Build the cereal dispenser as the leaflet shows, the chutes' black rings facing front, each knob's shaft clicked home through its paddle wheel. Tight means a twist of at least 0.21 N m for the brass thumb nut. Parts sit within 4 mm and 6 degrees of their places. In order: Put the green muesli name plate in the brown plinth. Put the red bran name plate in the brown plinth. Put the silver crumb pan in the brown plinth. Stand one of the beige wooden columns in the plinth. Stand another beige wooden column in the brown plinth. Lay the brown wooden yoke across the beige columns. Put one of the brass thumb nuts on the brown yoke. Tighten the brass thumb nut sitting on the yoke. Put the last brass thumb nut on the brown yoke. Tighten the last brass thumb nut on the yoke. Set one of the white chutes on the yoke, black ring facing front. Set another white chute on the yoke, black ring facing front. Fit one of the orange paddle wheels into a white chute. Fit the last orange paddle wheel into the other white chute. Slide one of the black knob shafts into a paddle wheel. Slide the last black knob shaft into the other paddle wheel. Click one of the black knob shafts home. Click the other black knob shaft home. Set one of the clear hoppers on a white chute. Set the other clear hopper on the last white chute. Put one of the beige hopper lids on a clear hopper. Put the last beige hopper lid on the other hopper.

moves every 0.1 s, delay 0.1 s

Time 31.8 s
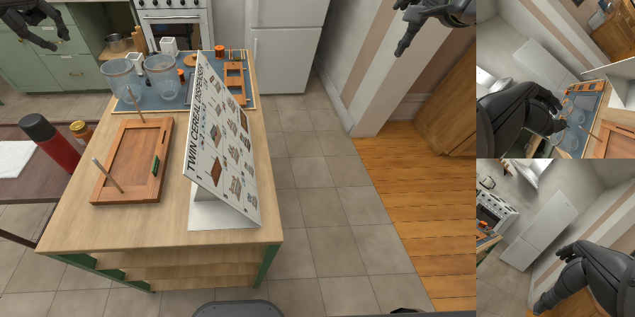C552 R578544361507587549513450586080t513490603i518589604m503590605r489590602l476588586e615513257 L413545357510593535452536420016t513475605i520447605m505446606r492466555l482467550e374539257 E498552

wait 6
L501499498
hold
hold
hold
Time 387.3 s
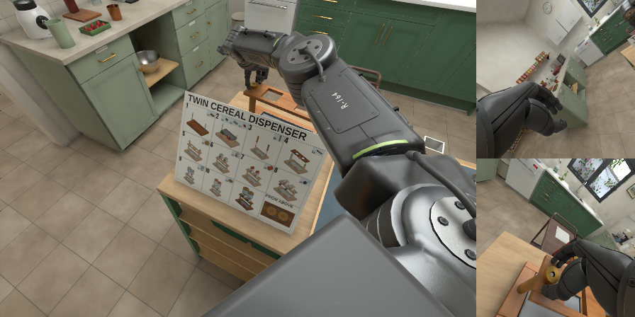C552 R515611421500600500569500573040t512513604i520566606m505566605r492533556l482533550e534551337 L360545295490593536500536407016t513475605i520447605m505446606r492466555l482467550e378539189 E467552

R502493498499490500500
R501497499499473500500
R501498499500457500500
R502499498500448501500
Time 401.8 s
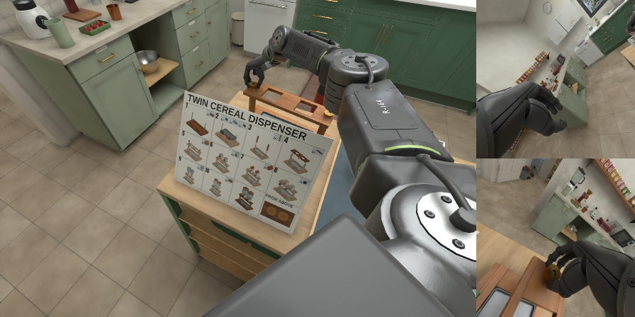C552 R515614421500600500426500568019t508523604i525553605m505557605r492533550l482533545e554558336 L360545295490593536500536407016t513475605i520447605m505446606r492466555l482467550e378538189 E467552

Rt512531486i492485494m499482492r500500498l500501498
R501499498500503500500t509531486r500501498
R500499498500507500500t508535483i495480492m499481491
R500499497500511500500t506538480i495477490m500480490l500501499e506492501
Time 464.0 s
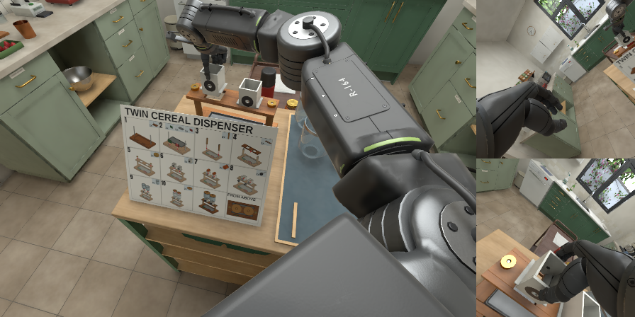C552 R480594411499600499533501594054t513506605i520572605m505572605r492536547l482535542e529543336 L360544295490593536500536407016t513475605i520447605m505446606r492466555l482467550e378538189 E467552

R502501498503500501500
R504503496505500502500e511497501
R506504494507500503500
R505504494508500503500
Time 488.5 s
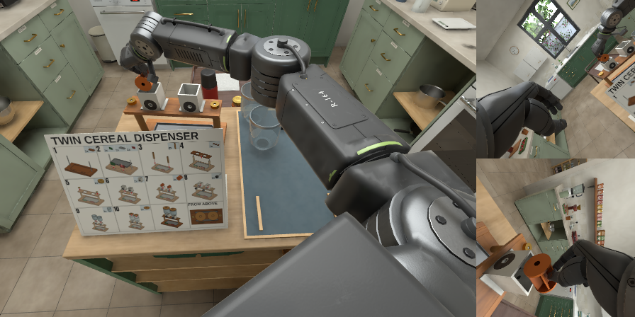C552 R430588398501582558401494511000t513536604i514545605m505538553r491536547l482535543e518551334 L361545295490593536500536407016t513475605i520447605m505446606r492466555l482467550e378538189 E467552

R502507499
R502507499
R502507499
R502507499
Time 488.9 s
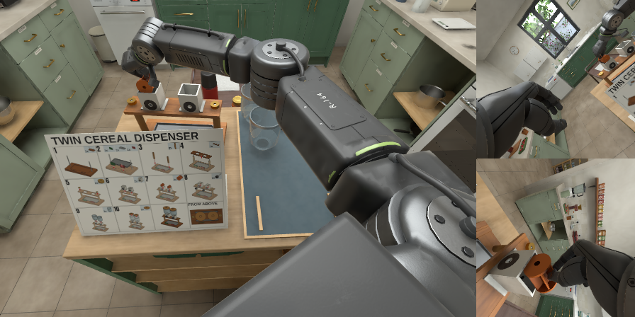C552 R430591398501582558401494511000t513536604i514545605m505538553r491536547l482535543e518552334 L361545295490593536500536407016t513475605i520447605m505446606r492466555l482467550e378538189 E467552

R502507499
R502507499
R502507499
R502507499
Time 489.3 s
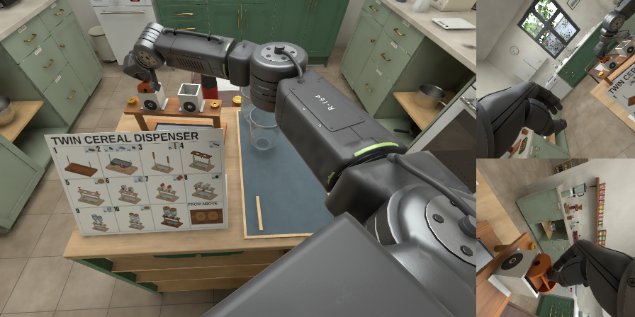C552 R430593398502582558401494511000t513536604i514545605m505538553r491536547l482535543e517553334 L361545295490593536500536407016t513475605i520447605m505446606r492466555l482467550e378538189 E467552

R502507499
R502506499
R503506499
R503507499
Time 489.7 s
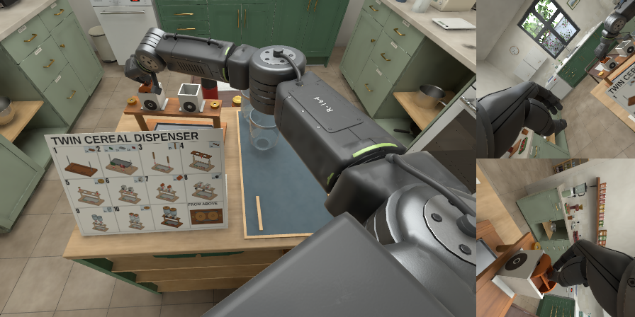C552 R430596398501582558401494511000t513536604i514545605m505538553r491536547l482535543e517555334 L361545295490593536500536407016t513475605i520447605m505446606r492466555l482467550e378538189 E467552

R503507499
R502507499
R502507498
R502507498
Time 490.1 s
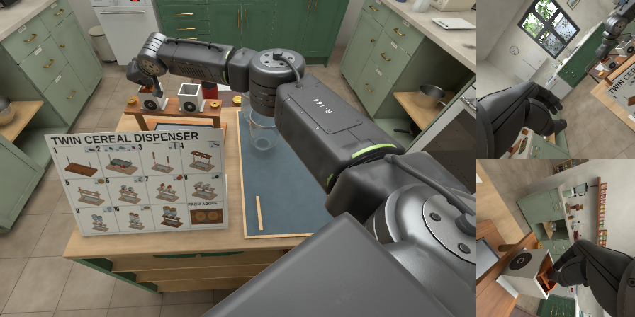C552 R430598398502582558401494511000t513536604i514545605m505538553r491536547l482535543e517556333 L361545295490593536500536407016t513475605i520447605m505446606r492466555l482467550e378538189 E467552

R502507498
R502507499
R502507499
R502505499
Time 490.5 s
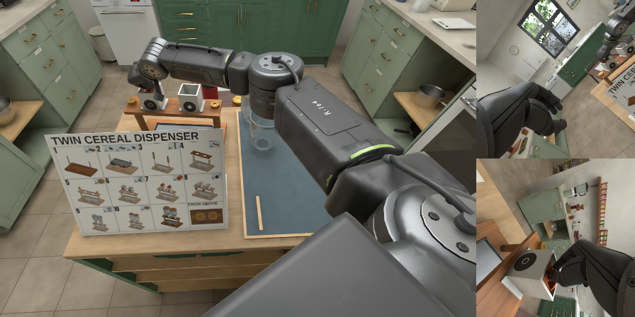C552 R430601398502582558401494511000t513536604i514545605m505538553r491536547l482535543e517557333 L361545295490593536500536407016t513475605i520447605m505446606r492466555l482467550e378538189 E467552

hold
hold
hold
Rt504514495i503484493
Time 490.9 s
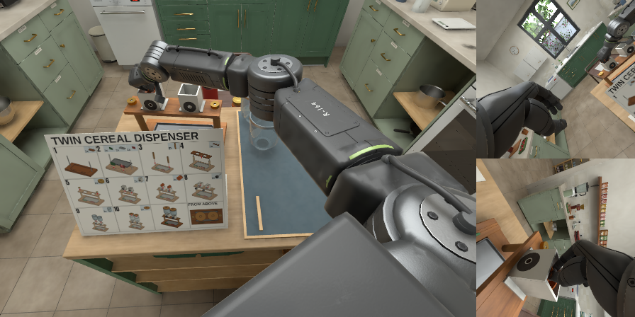C552 R430602398502582558401494511000t513536604i514545605m505538553r491536547l482535543e517558333 L361545295490593536500536407016t513475605i520447605m505446606r492466555l482467550e378538189 E467552

Rt502506498i501493498
Rt500499500i500501500
hold
Rt500499500i500502500
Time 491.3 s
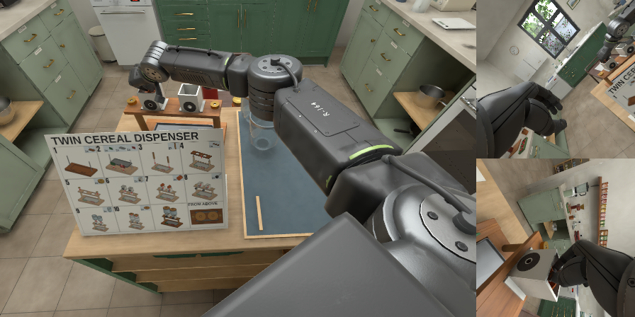C552 R430602398502582558401494511000t512534605i514547606m505538553r491536547l482535543e517558333 L361545295490593536500536407016t513475605i520447605m505446606r492466555l482467550e378538189 E467552

Rt500499500i499502500
Rt500495500i499504500m500500501
Rt500493500i499505500m500501503r500499504l501498502
Rm500499506r500499503l500498504
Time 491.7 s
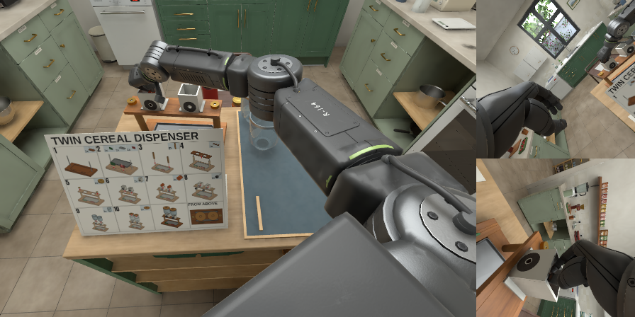C552 R430602398502582558401494511002t512530605i513550606m505538554r491535548l482534543e517558333 L361545295490593536500536407016t513475605i520447605m505446606r492466555l482467550e378538189 E467552

Rm500499504r500499506l500499503
Ri500502500m500500502r500499504l500500502
Rm500500502r500499504
Rt500497500r500500502l500500501
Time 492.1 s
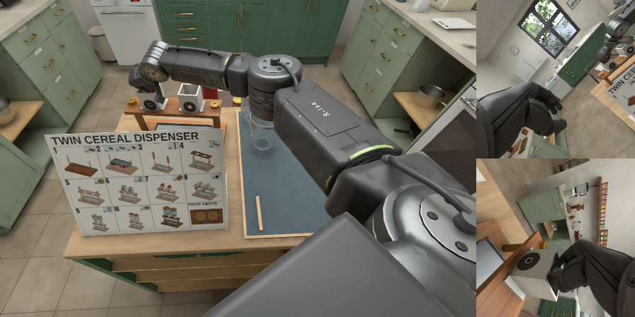C552 R430602398502582558401494511002t513529604i513550605m506537560r492534555l482533547e517558333 L361545295490593536500536407016t513475605i520447605m505446606r492466555l482467550e378538189 E467552

Rt500496500i499504500l500500501
Rm500500502r500500501l500500501
R502498499t500495501i499505501l501500501
R502495499i499506501l501500501
Rt500494501i499506501m500500501l500500501
Rt500494501i499506501l500500502
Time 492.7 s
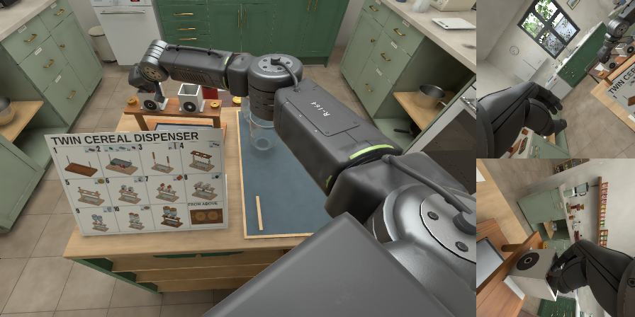C552 R430601398502582558401494511005t513527604i513551605m506537562r492534556l482533549e517557333 L361545295490593536500536407016t513475605i520447605m505446606r492466555l482467550e378538189 E467552

hold
hold
hold
R501486499
R502474499499501501500t501498500
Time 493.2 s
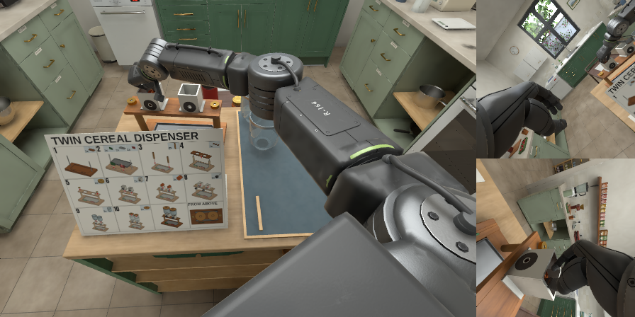C552 R430601398502582558401494511008t512525605i513553605m506537562r492534556l482533550e517557333 L360545295490593536500536407016t513475605i520447605m505446606r492466555l482467550e378538189 E467552

R507467496496502503500t500503499i500499500
R514468491491504506500t501514496i502487496m500500499r500500498l500500499e518484507
R521477487487506508500t500503500i501497500m500499500r500500499l501500500
R525485485484508510500t501509497i502491497m500500499l500500499
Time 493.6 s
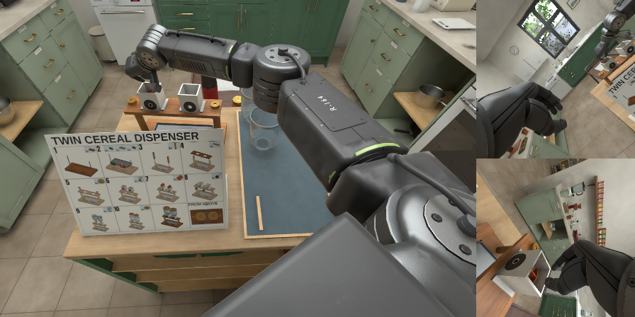C552 R432591396500585553401491514000t513531603i514548604m506537562r492534555l482533550e523552335 L361544295490593536500536407016t513475605i520447605m505446606r492466555l482467550e379538189 E467552

R527491484482509510500t499495502i499504502m500500501r500500501l500500501
R527494483481509511500i499504501
R527496482481509511500
R528497482481509511500
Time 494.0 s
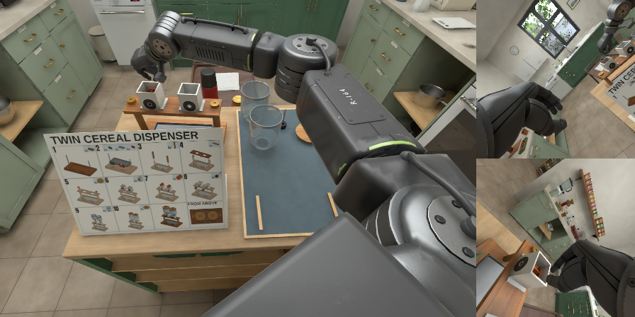C552 R440588390494593537405484526003t512528605i513551605m506537563r492534555l482533550e534551337 L360544295490593536500536407016t513475605i520447605m505446606r492466555l482467550e378538189 E467552

R528496482481509511500
R528497482481509511500
R528497483481509511500
R528497483481509511500e533504498
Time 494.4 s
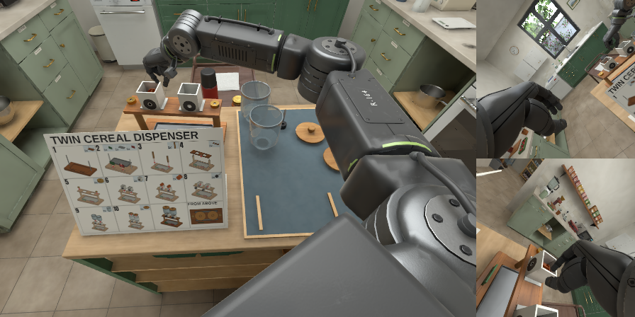C552 R448587384485597518410479539005t512526605i513552605m506537563r492534555l482533551e545553338 L360544295490593536500536407016t513475605i520447605m505446606r492466555l482467550e378538189 E467552

R528497483481508511500e535503496
R527497483482508510500
R520498487487506508500
hold
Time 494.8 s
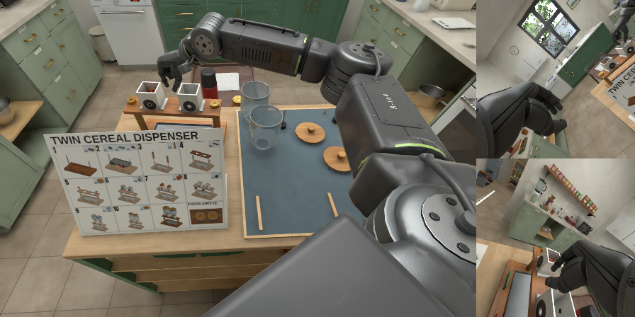C552 R456587379474597501417477551005t512526605i513552605m506537563r492534555l482533551e556554336 L360544295490593536500536407016t513475605i520447605m505446606r492466555l482467550e378538189 E467552

hold
hold
hold
hold
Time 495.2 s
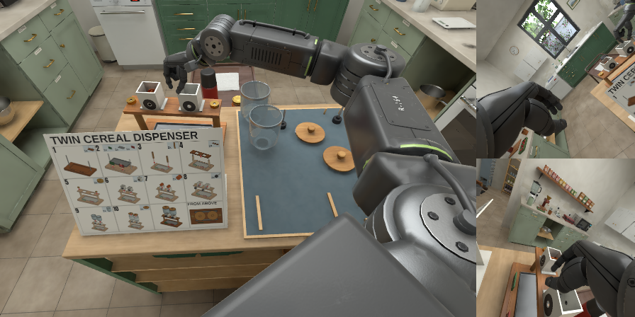C552 R457587377471596497419477554005t512526605i513552605m506537563r492534555l482533551e557554336 L360544295490593536500536407016t513475605i520447605m505446606r492466555l482467550e378538190 E467552

hold
B500498494
B499495484
B499492472
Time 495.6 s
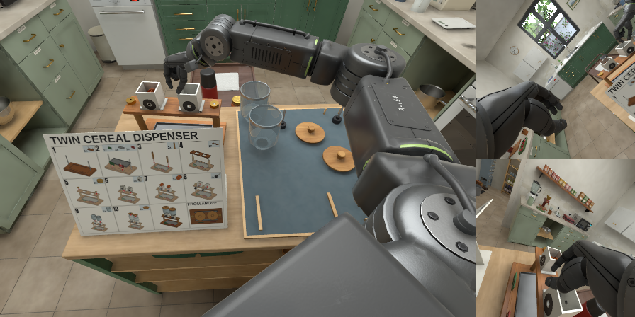C552 R457587377472596497419477554005t512526605i513552605m506537563r492534555l482533551e560554336 L361544295491593536500537407016t513475605i520447605m505446606r492466555l482467550e379538191 E467552

B498489462
B498486452
B497484443
B497482436
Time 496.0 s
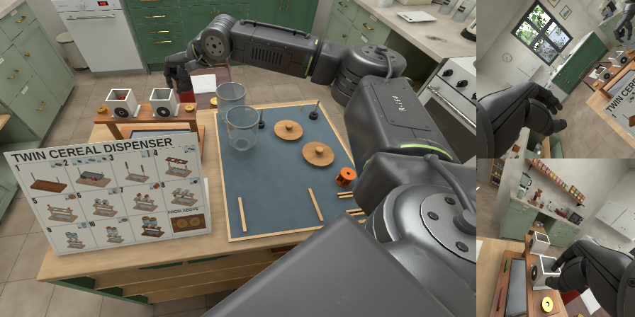C552 R457587377471596497419477554005t512526605i513552605m506537563r492534555l482533551e562554335 L361544295490593536500536407016t513475605i520447605m505446606r492466555l482467550e379538193 E467552

B496480431
B496479426
B495479423
B495478423
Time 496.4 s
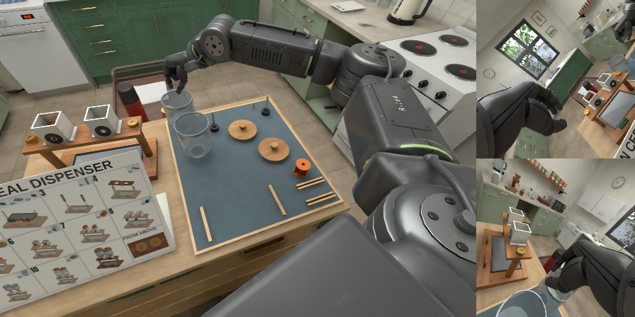C552 R457587377471596497419477554005t512526605i513552605m506537563r492534555l482533551e563554335 L361544295490593536500536407016t513475605i520447605m505446606r492466555l482467550e379538194 E467552

B496478424
B496479427
B496481432
B497483438
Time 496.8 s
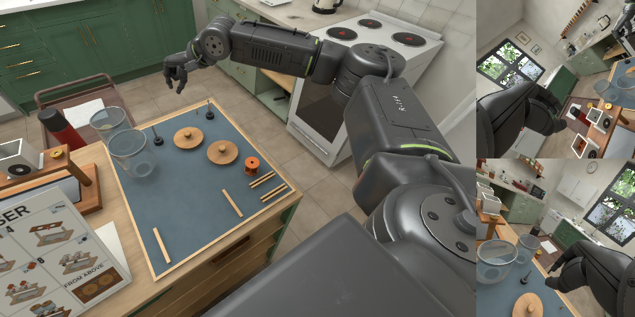C552 R457587377471596497419477554005t512526605i513552605m506537563r492534555l482533551e561554334 L360544295490593536500536407016t513475605i520447605m505446606r492466555l482467550e378538192 E467552

B498485445
B498487454
B498490464
B499493475
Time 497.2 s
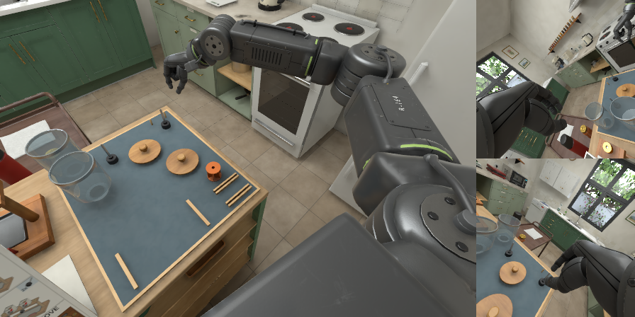C552 R457587377471596497419477554005t512526605i513552605m506537563r492534555l482533551e559554335 L360544295490593536500536407016t513475605i520447605m505446606r492466555l482467550e378538191 E467552

B499496486
hold
hold
hold
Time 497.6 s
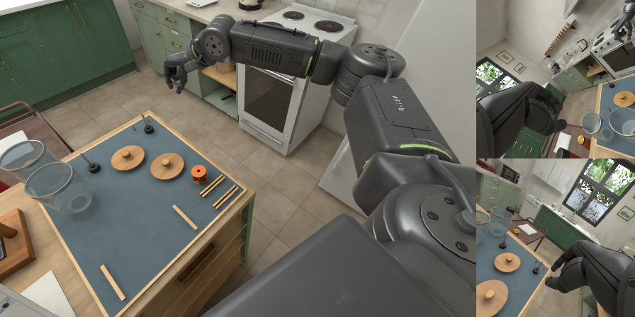C552 R457587377471596497419477554005t512526605i513552605m506537563r492534555l482533551e557554336 L360544295490593536500536407016t513475605i520447605m505446606r492466555l482467550e378538189 E467552

hold
hold
hold
R510515494495503503500
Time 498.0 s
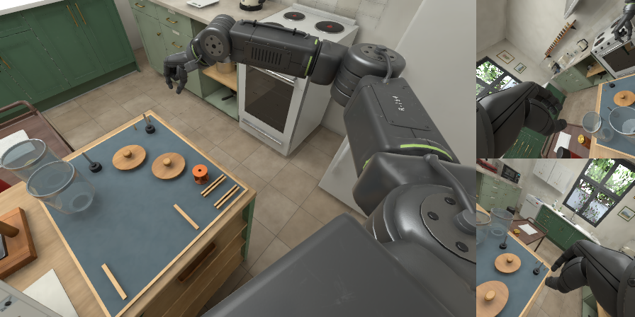C552 R457587377471596497419477554005t512526605i513552605m506537563r492534555l482533551e558554336 L360544295490593536500536407016t513475605i520447605m505446606r492466555l482467550e378538190 E467552

R517530488489505507500
R523543483485507509500
R526547482483508510500
R527549482482509511500
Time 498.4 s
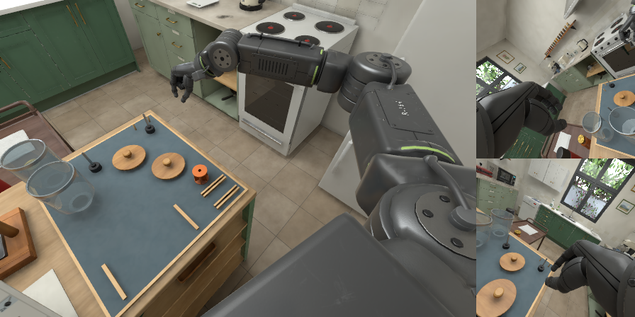C552 R462596374465593489424478561005t512526605i513552605m506537563r492534555l482533551e565560334 L360544295490593536500536407016t513475605i520447605m505446606r492466555l482467550e378538190 E467552

R527550481482509511500
R527550481482509511500
R527550481482508510500e522519486
R527550481482508510500e519519486
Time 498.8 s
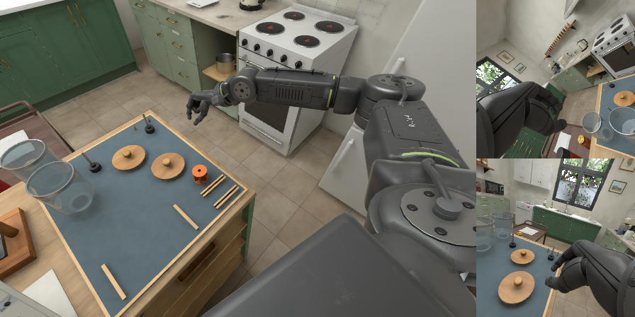C552 R469612368452584475433483572005t512526605i513552605m506537563r492534555l482533551e573567329 L360544295490593536500536407016t513475605i520447605m505446606r492466555l482467550e378538190 E467552

R527551481482508510500
R527551481482509511500
R527551481482509511500
R527551481482509511500
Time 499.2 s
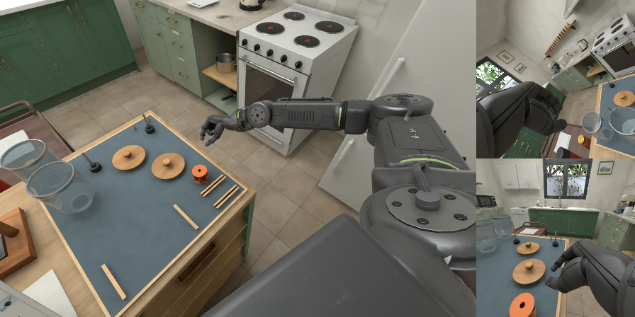C552 R477628361440572464441491580005t512526605i513552605m506537563r492534555l482533551e579576323 L360544295490593536500536407016t513475605i520447605m505446606r492466555l482467550e378538190 E467552

R526548482483509510500
R520535486488507507500
R512520492493504504500
hold
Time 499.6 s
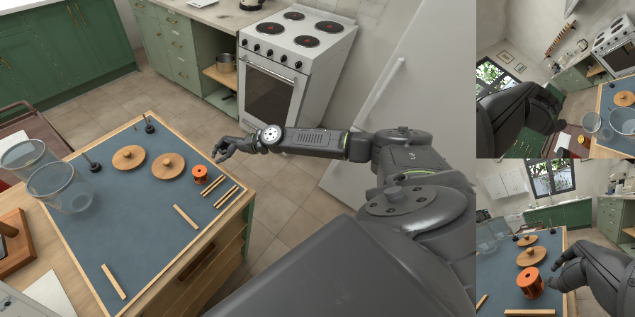C552 R483641356430559459449499586005t512526605i513552605m506537563r492534555l482533551e582587315 L360544295490593536500536407016t513475605i520447605m505446606r492466555l482467550e378538190 E467552

hold
R501501498
hold
hold
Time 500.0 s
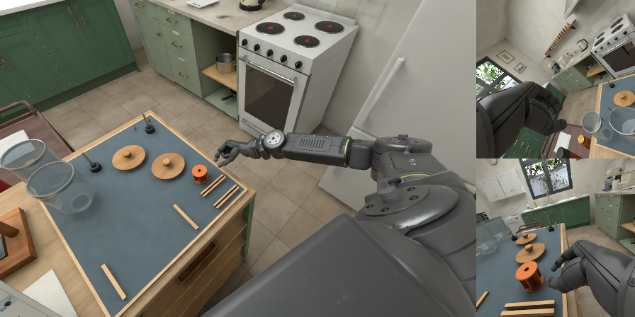C552 R484642356429557458449500586005t512526605i513552605m506537563r492534555l482533551e583588314 L360544296490593536500536407016t513475605i520447605m505446606r492466555l482467550e378538190 E467552

hold
hold
R500499499
R499499499
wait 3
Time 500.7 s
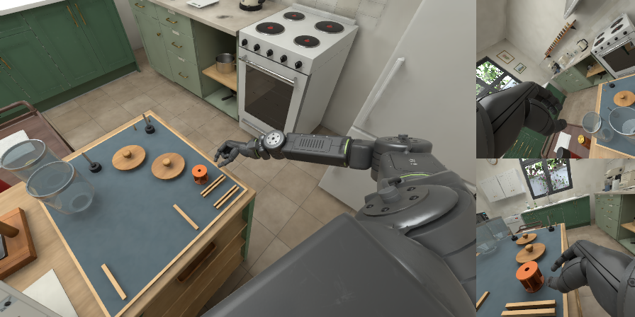C552 R484642356429557458449500586005t512526605i513552605m506537563r492534555l482533551e582588314 L360544296490593536500536407016t513475605i520447605m505446606r492466555l482467550e378538190 E467552

R491507496
R481513492
R476518489500499500500
R476517488
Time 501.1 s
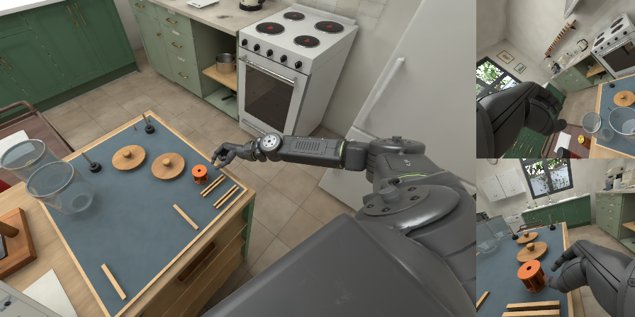C552 R479645354429557458449500586005t512526605i513552605m506537563r492534555l482533551e579591315 L360544296490593536500536407016t513475605i520447605m505446606r492466555l482467550e378538190 E467552

R481515489
R486511491
R492507494
hold
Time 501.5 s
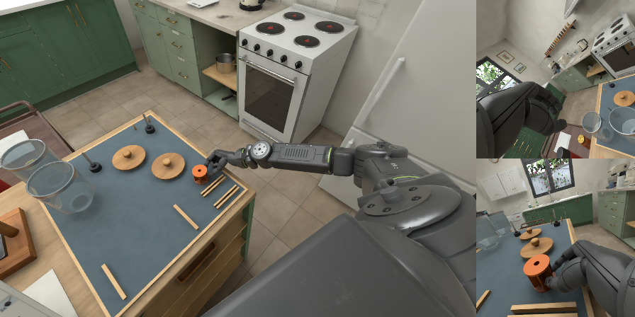C552 R474650351430557458448500586005t512526605i513552605m506537563r492534555l482533551e575594315 L360544295490593536500536407016t513475605i520447605m505446606r492466555l482467550e378538190 E467552

R499501498
hold
hold
Rt501503499
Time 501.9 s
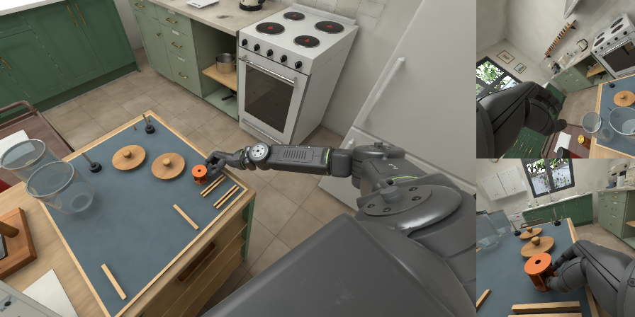C552 R474650351430557458448500586005t512526605i513552605m506537563r492534555l482533551e574594315 L360544295490593536500536407016t513475605i520447605m505446606r492466555l482467550e378538190 E467552

Rt500507499i500496500
Rt500506500
Ri501495500
Rt500504500i500495500
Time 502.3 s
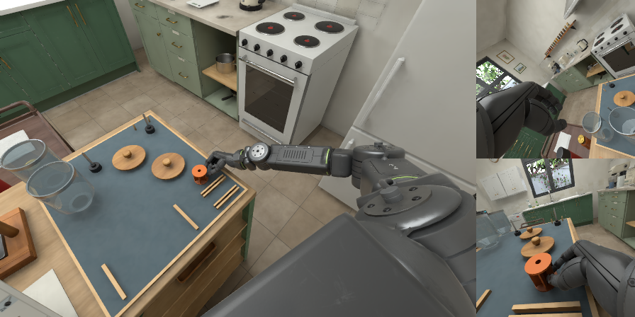C552 R474650351430557458448500586000t512532605i513548605m506537563r492534555l482533551e574594315 L360544295490593536500536407016t513475605i520447605m505446606r492466555l482467550e378538190 E467552

Rt500505500i500495500
Rt500503500
Rt501507497i502492497m500500499r500500499l500500499
Rt502514494i503486494m500500497r500500497l501500498
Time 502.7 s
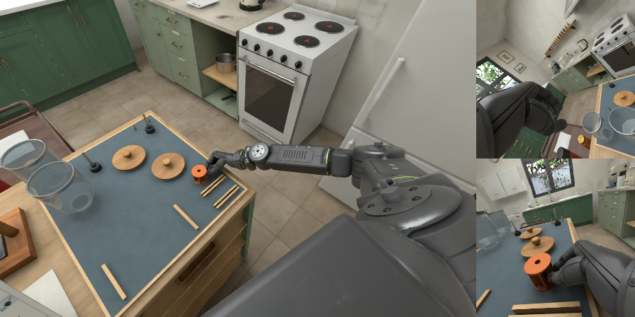C552 R474650351430557458448500586000t512534605i514545606m506537563r492534555l482533550e575594315 L360544295490593536500536407016t513475605i520447605m505446606r492466555l482467550e378538190 E467552

Rt502518491i503483491
Rt502517492m500500497l501500498
Rt502517493i501482492m500500497r500500498l500500498
Rr500500498
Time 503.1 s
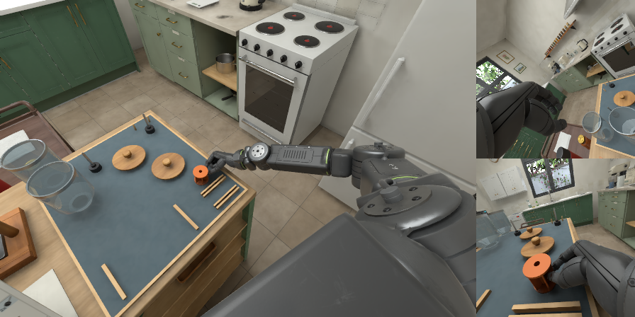C552 R474650351430557458448500586000t513536604i515545605m506537558r492534552l482533548e574594315 L360544295490593536500536407016t513475605i520447605m505446606r492466555l482467550e378538190 E467552

Rm500500497r500500498l500500498
hold
Rt503517493m500500497r500500498l501501498
hold
R501499499
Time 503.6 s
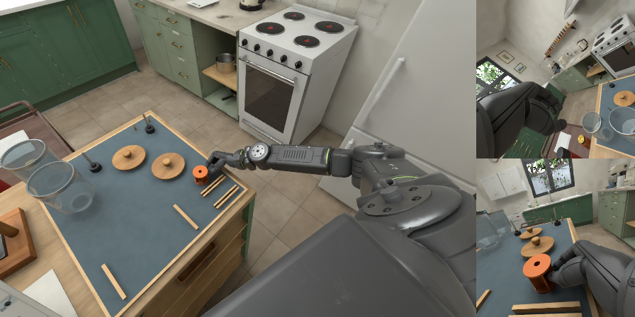C552 R474650351430557458448500586000t512536604i515545606m506537554r492534549l483534545e574594315 L360544295490593536500536407016t513475605i520447605m505446606r492466555l482467550e378538190 E467552

R500491500m500501498r500501498l500500498
R500479500501500500500
R496466503504498498500e503464523
R491457508509495495500
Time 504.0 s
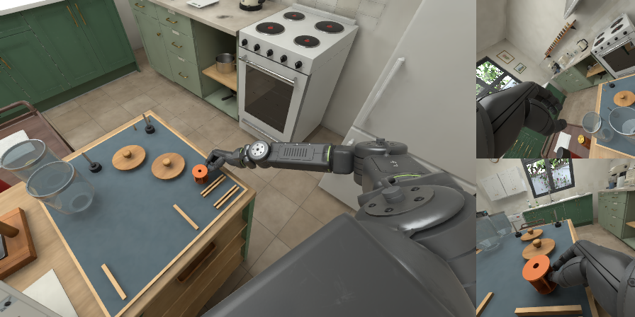C552 R473645351430558458448499585000t512536604i515545606m506538553r492534548l482534543e576590318 L360544295490593536500536407016t513475605i520447605m505446606r492466555l482467550e378538190 E467552

R486453513513493492500
R483452516516492491500t505517493r500501499l500501500
R482452518517491490500
R482452519518491489500
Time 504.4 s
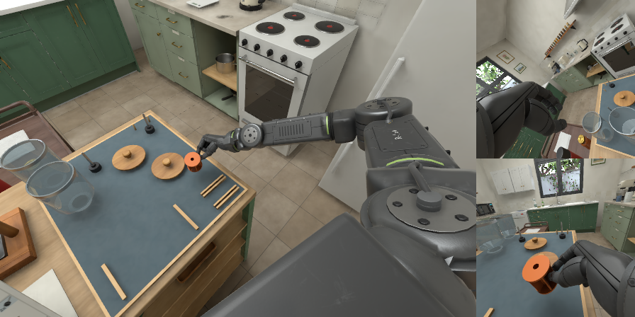C552 R468631355439570462441491580000t512536604i515545606m506538552r492535547l482535543e570569330 L360544295490593536500536407016t513475605i520447605m505446606r492466555l482467550e378538190 E467552

R483452519518490488500
R483451519519490488500
R483452519519491488500
R482452519519491489500
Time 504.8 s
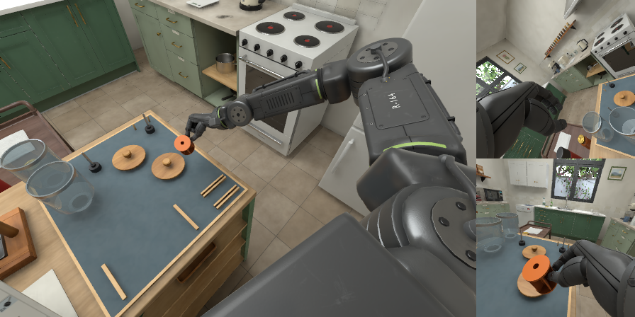C552 R462617362452583472431485571000t512536604i515545606m506538552r492535547l482535543e560547335 L360544295490593536500536407016t513475605i520447605m505446606r492466555l482467550e378538190 E467552

R481452518519491489500
R480452517518490489500e483482501
R480452517518490489500e483487501
R481454517518491489500t506517493r499501500e483488500
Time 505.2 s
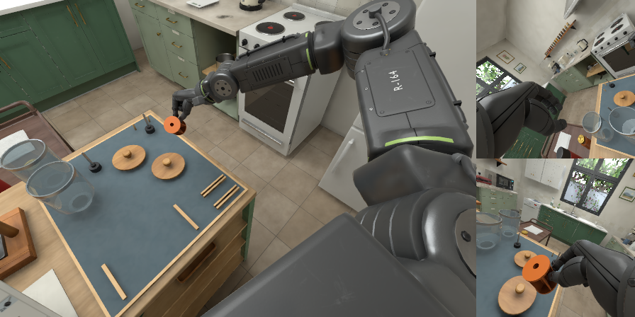C552 R456602368466593485422481559000t512536604i515545606m506538552r492535547l482535543e554538336 L360544295490593536500536407016t513475605i520447605m505446606r492466555l482467550e378538190 E467552

R486464513514493491500
R492477507509496495500
hold
hold
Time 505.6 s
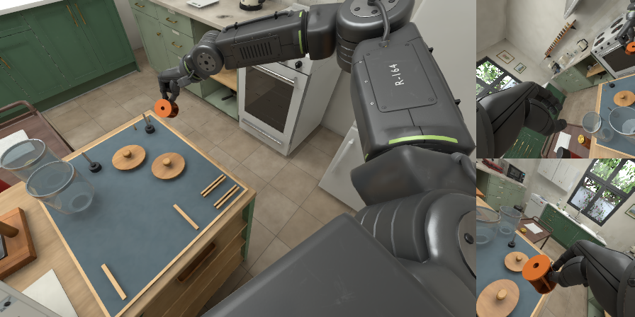C552 R453593372474596495417480552000t513536604i515545606m506538552r491536547l482535543e551535336 L360544295490593536500536407016t513475605i520447605m505446606r492466555l482467550e378538190 E467552

hold
hold
hold
B500500504
B500500513
